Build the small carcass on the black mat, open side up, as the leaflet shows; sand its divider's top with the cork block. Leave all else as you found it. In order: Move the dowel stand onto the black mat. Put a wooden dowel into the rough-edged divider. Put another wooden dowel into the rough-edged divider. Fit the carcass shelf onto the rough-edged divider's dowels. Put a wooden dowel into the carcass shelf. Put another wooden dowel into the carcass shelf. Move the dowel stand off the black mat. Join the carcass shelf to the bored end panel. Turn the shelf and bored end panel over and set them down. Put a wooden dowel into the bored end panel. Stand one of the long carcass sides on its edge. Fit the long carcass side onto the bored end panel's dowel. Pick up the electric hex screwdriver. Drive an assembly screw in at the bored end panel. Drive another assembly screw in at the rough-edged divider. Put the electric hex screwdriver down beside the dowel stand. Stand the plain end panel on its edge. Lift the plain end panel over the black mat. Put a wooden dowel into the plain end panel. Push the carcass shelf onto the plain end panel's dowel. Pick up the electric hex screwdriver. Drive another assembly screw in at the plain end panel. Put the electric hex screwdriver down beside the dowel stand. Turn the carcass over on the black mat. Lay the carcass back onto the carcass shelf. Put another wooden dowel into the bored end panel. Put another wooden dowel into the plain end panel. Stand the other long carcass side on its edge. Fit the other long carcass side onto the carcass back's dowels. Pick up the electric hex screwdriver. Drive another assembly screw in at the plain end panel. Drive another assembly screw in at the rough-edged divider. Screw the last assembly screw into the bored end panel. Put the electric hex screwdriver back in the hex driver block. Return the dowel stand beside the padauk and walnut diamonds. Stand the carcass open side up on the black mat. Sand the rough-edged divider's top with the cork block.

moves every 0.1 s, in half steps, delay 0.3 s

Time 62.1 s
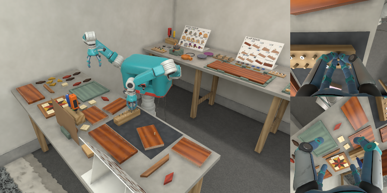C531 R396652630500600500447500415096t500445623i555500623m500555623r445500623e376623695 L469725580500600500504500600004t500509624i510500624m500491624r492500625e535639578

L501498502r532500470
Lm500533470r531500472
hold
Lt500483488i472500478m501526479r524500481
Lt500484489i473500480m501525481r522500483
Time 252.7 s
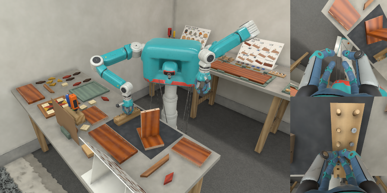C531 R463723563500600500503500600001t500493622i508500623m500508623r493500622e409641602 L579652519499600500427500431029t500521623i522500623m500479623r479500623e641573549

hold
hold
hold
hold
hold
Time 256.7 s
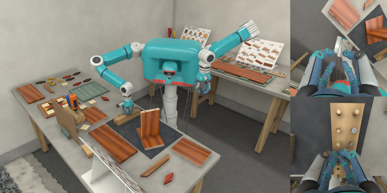C531 R463723563500600500503500600001t500493622i508500622m500508623r493500622e409641602 L579652519499600500427500431029t500521623i522500623m500479623r479500623e641573549

hold
Rt501522483i467500469m501466468r531500474
Rm501466468
R499492502m501466468
R499482502i467500470m501466469
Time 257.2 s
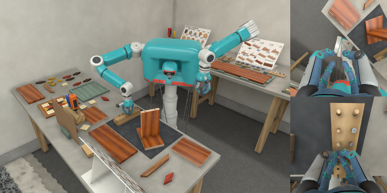C531 R463723563500600500503500600001t500493622i508500622m500508623r493500622e409641602 L579652519499600500427500431029t500521623i522500623m500479623r479500623e641573549

R502466501m501466469
R502444499m501466469
R517430484m501466469
R542428459m501466468
R561430439m501466468
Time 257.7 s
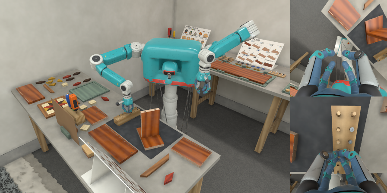C531 R463716563500600499503501600001t500493622i507500622m500508623r493500622e408637602 L579652519499600500427500431029t500521623i522500623m500479623r479500623e641573549

R570432431m501466468
R571434432m501466468
R571434432t501522483m501466469
R570434431t501522483m501466468
R570434431t501522483m501466468e572468438
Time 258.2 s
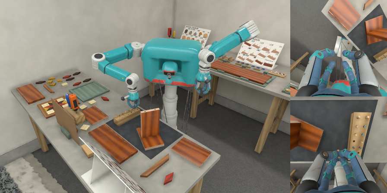C531 R479698547500600500503500600001t500493622i507500622m500508623r493500622e419630586 L579652519499600500427500431029t500521623i522500623m500479623r479500623e641573549

R570434431t501522483m501466468
R570434431t501522483m501466468
R569436433t501522483m501466468
R569434433t501522483m501466468
R563450442t501522483m501466468
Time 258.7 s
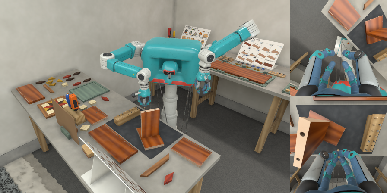C531 R498680528500600500503500600001t500493622i507500622m500508623r493500622e439623570 L579652519499600500427500431029t500521623i522500623m500479623r479500623e641572549

R546478458t501522483m501466468
R524500477t501522483m501466468
R508502492t501522483m501466468
Rt501522483m501466468
Rt501522483m501466468
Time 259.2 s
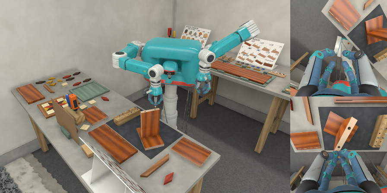C531 R512671515500600500503500600001t500493622i507500622m500508623r493500622e457619562 L579652519499600500427500431029t500521623i522500623m500479623r479500623e641572549

R499498502t501522483m501466468
R497504505t501522483m501466468
R491512512t501522483m501466468
R490516514t501522483m501466468
R496514509t501522483m501466468
R499510504t501522483m501466468
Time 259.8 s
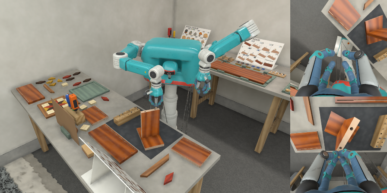C531 R512672515500600500503500600001t500493622i507500622m500508623r493500622e456620562 L579652519499600500427500431029t500521623i522500623m500479623r479500623e641572549

R499508502t501522483m501466468
R501508502t501522483m501466468
R501512502502500501500t501522483m501466468r531500474e504498499
R501514504t501523483m501467470e502504499
Rt501523483m501467470e500508500
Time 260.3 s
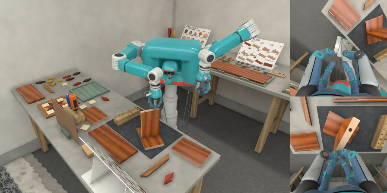C531 R511676516500600499503501600001t500493622i507500622m500507622r493500622e455622563 L579652519499600500427500431029t500521623i522500623m500479623r479500623e641572549

Rt501523483m501467470
Rt501523483m501467470
Rt501523483m501467470
Rt501523483m501467470
Rm501467470
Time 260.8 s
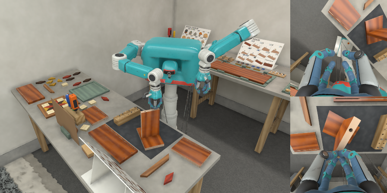C531 R511677516500600500503500600001t500493622i507500622m500507622r493500622e455621562 L579652520499600500427500431029t500521623i522500623m500479623r479500623e640572548

Rm501467470
Rm501467470
R500506506m501467470
R501504504m501468470
Rm501468470
R501502504m501467470
R501500504i467499470m501468471
R499500504i467499470m502468471r531499475
R499498504t501523482i467499470m502468470r531499474
R498498506t501523482i468499470m502468471r531499474
R498500506t501523482i468499470m501468471r531499474
R499504504t501523482i468499470m501468471r531499474
Ri468499471m501468471r531499474
R498504506i468499471m501468471r531499474
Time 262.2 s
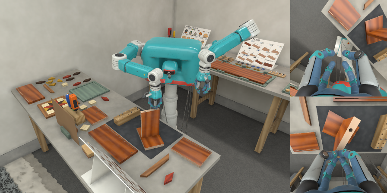C531 R511677516500600500503500600001t500493622i507500622m500507622r493500622e455621563 L579652519499600500427500431029t500521623i522500623m500479623r479500623e640571548

R499506504t501523482i468499471m501468471r531499474
Rt501523482i468499471m501468471r531499474
R499506504i468499471m501468471r531499474
Ri468499471m501468471r531499474
Ri468499471m501468471r531499474
R498504506i468499471m501468471r531499474
R500502508i468499471m501468471r531499474
R500502506i468499471m501468472r531498474
R503500505i468499471m501468472r531498474
R501500504i468498471m501468471r531498473
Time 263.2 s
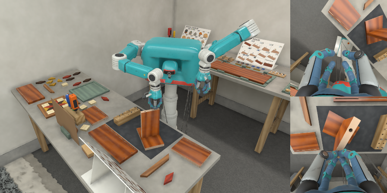C531 R511677516500600500503500600001t500493622i507500622m500507622r493500622e455621563 L579652519499600500427500431029t500521623i522500623m500479623r479500623e640572548

R501502504i468498471m501468472r531498474
R501504504i468498471m501468472r531498474
Ri468498471m501468472r531498474
R501506502i468498471m501468471r531498473
R503504503i468498471m501468471r531498473
R505502503i468498471m501468471r531498473
Ri468498471m501468472r531498474
R503500503i468498471m501468472r531498474
R502498501i468498471m501468472r531498474
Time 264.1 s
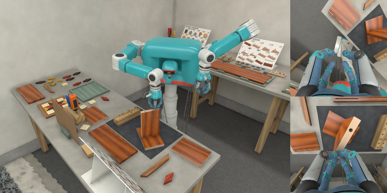C531 R511677516500600500503500600001t500493622i507500622m500507622r493500622e456622562 L579652520499600500427500431029t500521623i522500623m500479623r479500623e640571548

Ri468498471m501468472r531498474
R502496499i468498471m501468472r531498474
R502498501i468498471m501468472r531498474
R500500500i468498470m501468471r531498473
R500502500i468498470m501468471r531498473
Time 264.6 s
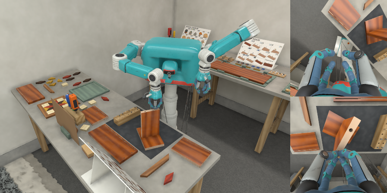C531 R511677515500600501503499600001t500493622i507500622m500507622r493500622e456622562 L579652520499600500427500431029t500521623i522500623m500479623r479500623e640572548

R500504500i468498471m501468472r531498474
Ri468498471m501467472r531498474
R499504498i468498471m501467472r531498474
R497502497i468498471m501467472r531498474
R496500501i468498471m501467471r531498474
R494502500i468498471m501467471r531498474
R494500498i468498471m501467471r531498474
R491498502i468498471m501467471r531498473
R496502501i468498471m501467471r531498473
R500504500i468498471m501467471r531498473
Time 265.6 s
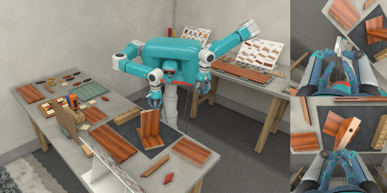C531 R511677515500600500503499600001t500493622i507500622m500508622r493500622e456622562 L579652520499600500427500431029t500521623i522500623m500479623r479500623e640571548

R499504502i468498471m501467471r531498473
R498506501i468498471m501467471r531498473
Ri468498471m501467471r531498474
R496504501i468498471m501467471r531498473
R493502504i468498471m501467471r531498473
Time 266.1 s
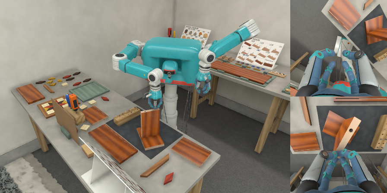C531 R511677515500600500503500600001t500493622i507500622m500508622r493500622e456622562 L579652520499600500427500431029t500521623i522500623m500479623r479500623e640571548

R492502506i468498471m501467471r531498473
Ri468498471m501467471r532497473
R495500505i468498471m501468471r532497473
R497502503i468498471m501468471r532497473
Ri468498471m501468471r532497473
R498504501i468498471m501468471r532497473
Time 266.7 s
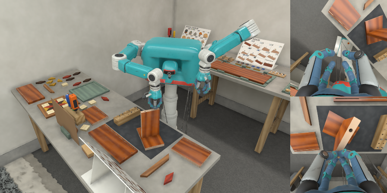C531 R511676516500600500503500600001t500493622i507500622m500508622r493500622e455622563 L579652519499600500427500431029t500521623i522500623m500479623r479500623e640572548

Ri468498471m501468471r532497473
R496506501i468498471m501468472r532497473
R495506503i468498471m501468472r532497473
R495502505i468498471m501468471r532497472
R497502505i468497471m501468471r532497472
Ri468497471m501468472r532497473
R497500503i468497471m501468472r532497473
Ri468497471m501468472r532497473
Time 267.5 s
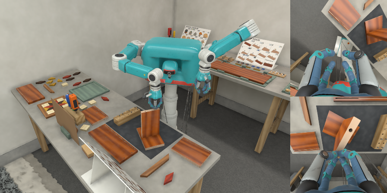C531 R511677516500600500503500600001t500493622i507500622m500507622r493500622e455622563 L579652519499600500427500431029t500521623i522500623m500479623r479500623e640572548

R497502503i468497471m501468472r532497473
R498504501i468497471m501468472r532497472
R498506501i468497471m501468472r532497472
Rt500523482i468497471m501468472r532497473
R499504504i468497471m501468472r532497473
R501502502i468497471m501468472r532497472
Rt500523483i468497471m501468472r532497473
R503500503t500523482i468497471m501468472r532497472
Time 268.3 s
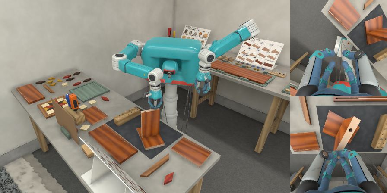C531 R511677516500600500503500600001t500493622i507500622m500507622r493500622e455622562 L579652520499600500427500431029t500521623i522500623m500479623r479500623e640571548

R504500501i468497471m501468472r532497473
R504500499i468497471m501468472r532497473
R504498499i468497471m501468472r532497473
R503498497i468497471m501468472r531497473
R503500497i468497471m501468472r531497473
R501502498i468497471m501468472r532497473
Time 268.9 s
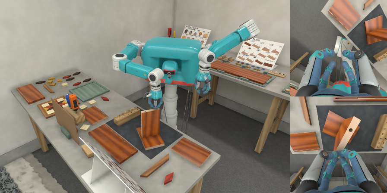C531 R511677516500600501503499600001t500493622i507500622m500508622r493500622e456622562 L579652520499600500427500431029t500521623i522500623m500479623r479500623e640572548

R499504502i468497471m501468472r532497473
Ri468497471m501467472r531497473
R500506500i468497471m501468472r532497473
Ri468497471m501468472r532497473
Ri468497471m501468472r532497473
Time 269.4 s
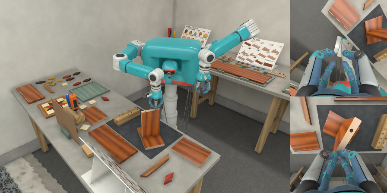C531 R512677516500600500503500600001t500493622i507500622m500508622r493500622e456622562 L579652520499600500427500431029t500521623i522500623m500479623r479500623e640571548

R497504497i468497471m501468472r532497473
R495502495i468497471m501468472r532497473
R495502495t500523483i468497471m501467472r532497472
R493500494i468497471r532497472
R495500497i468497471m501467471r532497472
R496502499i468497471m501467471r532497472
R498504501i468497471m501467471r532497472
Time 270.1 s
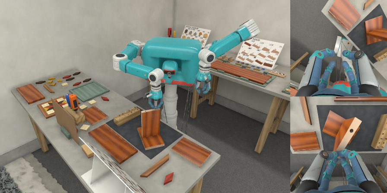C531 R512677515500600501503499600001t500494622i507500622m500508622r493500622e456622562 L579652520499600500427499431029t500521623i522500623m500479623r479500623e640572548

R496504501i468497471m501467471r532497472
R494506498i468497471m501467471r532497472
R494504498i468497471m501467471r532497472
R490502497i468497471m501467471r532497472
R492502500i468497471m501467471r532497472
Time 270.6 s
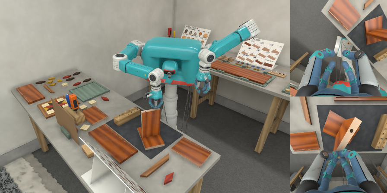C531 R512677516500600500503500600001t500494622i507500622m500508622r493500622e456622562 L579652520499600500427499431029t500521623i522500623m500479623r479500623e640571548

R496504501i468497471m501467471r532497472
R498506501i468497471m501467471r532497472
Ri468497471r532497472
R496508501i468497471r532497472
R492506500i468497471r532497472
R490504499i468497471r532497472
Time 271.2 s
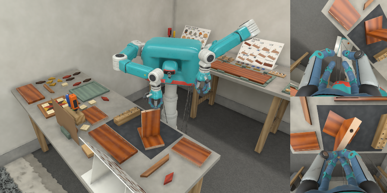C531 R512677516500600500503500600001t500494622i507500622m500508622r493500622e456622562 L579652520499600500427500431029t500521623i522500623m500479623r479500623e640571548

R488504499i468497472r532497472
R486502498i468497472r532497472
R493502502i468497472r532497472
R499504504i468497472r532497472
Ri468497472r532497472
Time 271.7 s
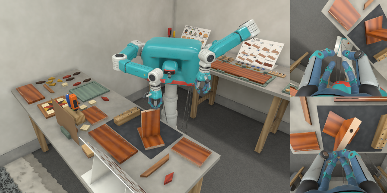C531 R511676515501600500503500600001t500493622i507500622m500508622r493500622e455622562 L579652520499600500427500431029t500521623i522500623m500479623r479500623e640571548

R495506503i468497472r532497472
R495506503i468497472r532497472
Ri468497472r532497472
R493502502i468497472r532497472
Ri468497472r532497472
R495504503i468497472r532497472
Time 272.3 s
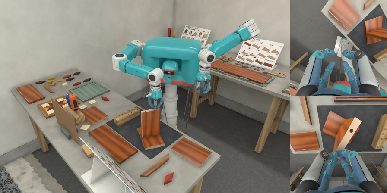C531 R512676516501600500503500600001t500493622i507500622m500508622r493500622e456622562 L579652520499600500427500431029t500521623i522500623m500479623r479500623e640571548

R497506503i468497472r532497472
R498508501i468497472r532497472
Ri468497472r532497472
R493506502i468497472r532497472
R493504504i468497472r532497472
R495504503i468497472r532497472
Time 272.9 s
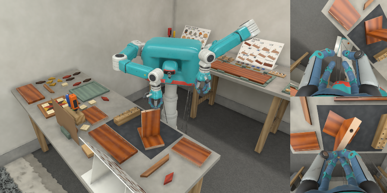C531 R512677516501600500503500600001t500493622i507500622m500508622r493500622e456622562 L579652520499600500427499431029t500521623i522500623m500479623r479500623e640571548

Ri468497472r532497472
R496506501i468497472r532497472
R498506501i468497472r532497472
Ri468497472r532497472
R495506503i468497472r532497472
R495504505i468497472r532497472
R492502506i468497472r532497472
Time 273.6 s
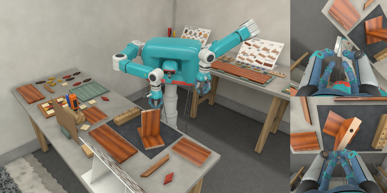C531 R512677516500600500503500600001t500493622i507500622m500508622r493500622e456622562 L579652520499600500427500431029t500521623i522500623m500479623r479500623e640571548

R492500506i468497472r532497472
R495500503i468497472r532497471
R498504501i468497472r532497471
R498506501i468497472r532497471
Ri468497472r532497471
R496506501i468497472r532497471
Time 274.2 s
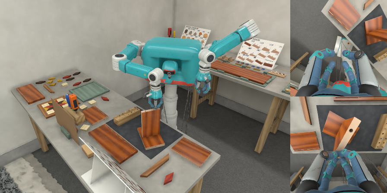C531 R512676516501600500503500600001t500493622i507500622m500508622r493500622e456622562 L579652520499600500427500431029t500521623i522500623m500479623r479500623e640571548

Ri468497472r532497471
R496504501i468497472r532497471
Ri468497472r532497471
Ri468497472r532497471
Ri468497472r532497471
R498506501i468497472r532497471
Ri468497472r532497471
Ri468497472r532497471
R496504501i468497472r532497471
R493502502i468497472r532497471
R494500500i468497472r532497471
R494500498i468497472r532497471
R494502498i468497472r532497471
R494500498i468497472r532497471
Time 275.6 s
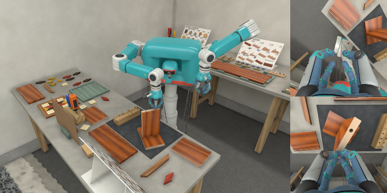C531 R512676516500600500503500600001t500493622i507500622m500508622r493500622e456622562 L579652519499600500427500431029t500521623i522500623m500479623r479500623e640572548

R497500497i468497472r532497471
R497502497i468497472r532497471
R497504497i468497472r532497471
R496504499i468497472r532497471
R496506501i468497472r532497471
Ri468497472r532497471
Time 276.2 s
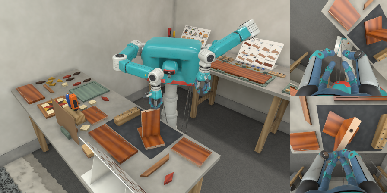C531 R512676516500600501503499600001t500494622i507500622m500508622r493500622e456623562 L579652520499600500427500431029t500521623i522500623m500479623r479500623e640571548

R494506498i469497472r532497471
R496508501i469497472r532497471
Ri469497472r532497471
R496506501i468497472r532497471
R494504498i468497472r532497471
R493502494i468497472r532497471
R491502494i469497472r532497471
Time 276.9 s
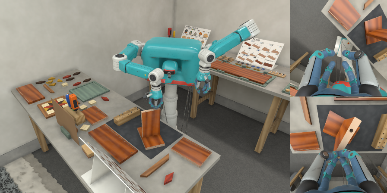C531 R512677516500600500503500600001t500494622i507500622m500508622r493500622e456623562 L579652520499600500427500431029t500521623i522500623m500479623r479500623e640571548

R489502493i469497472r532497471
R489500493i468497472r532497471
Ri468497473r532497472
Ri468497473r532497472
Ri468497472r532497471
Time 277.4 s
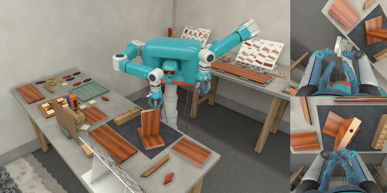C531 R511676515500600501503499600001t500494622i507500622m500508622r493500622e456623562 L579652520499600500427499431029t500521623i522500623m500479623r479500623e640571548

Ri468497472r532497472
R496504499i468497472r532497472
R498506501498500501500i468497472r532497472
R495508503i468497472r532497472
R493510502i468497472r532497471
R494512500i468497472r532497471
Ri469497472r532497471
Ri469497472r532497471
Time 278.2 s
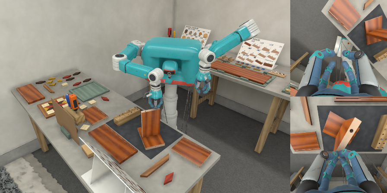C531 R511676516500600499503501600001t500494622i507500622m500508622r493500622e455623562 L579652520499600500427499431029t500521623i522500623m500479623r479500623e640571548

Ri469497473r533497472
Rt500522483i469497473r533497471
Ri469497473r533497471
Ri469497473r533498471
R493510502i469497473r533498471
R497510503i469497473r533498471
R499510504i469497473r533498471
Ri469497473r533498471
Ri469497473r533498471
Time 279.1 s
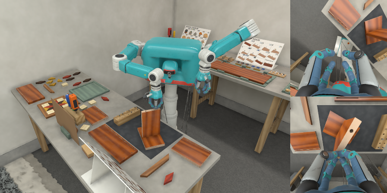C531 R512677516501600499503501600001t500494622i507500622m500508622r493500622e456623562 L579652520499600500427499431029t500521623i522500623m500479623r479500623e640571548

Ri469497473r533498471
Ri469497473r532498471
Ri469497473r532498471
Ri469497473r533498471
Ri469498473r532498471
Ri469498473r532498471
Ri469498473r532498471
R498512501i469498473r532498471
Ri469498473r532498471
Ri469498473r532498471
R498508501i469498473r532498472
R498504501i469498473r532498472
R498502501499500502500t500513491i481498487m500479486r520498486
Rt500501499i498500499m500498499r502500499
Rt500499500i501500500m500501500r499500500
Rt500498500i502500500m500502500r498500500
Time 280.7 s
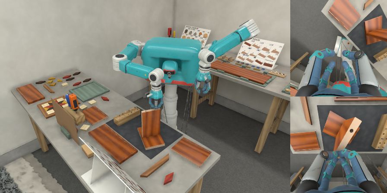C531 R512677516500600499503501600001t500493622i507500622m500508622r493500622e456623562 L579652520499600500427500431029t500521623i522500623m500479623r479500623e640572548

Rt500497500i503500500m500503500r497500500
Rr498500499
Rm500502499
Ri501500500
R499492502
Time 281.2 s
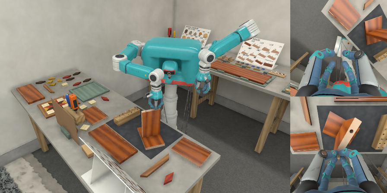C531 R512677516499600499503501600009t500489622i511500622m500512623r489500622e456623562 L579652519499600500427500431029t500521623i522500623m500479623r479500623e640572548

R499482502
R501474504
R501474504
R500480506t500504501i497500501m500498501r503500501
R500490508
R500496508t500504501i496500501m500497501r503500501
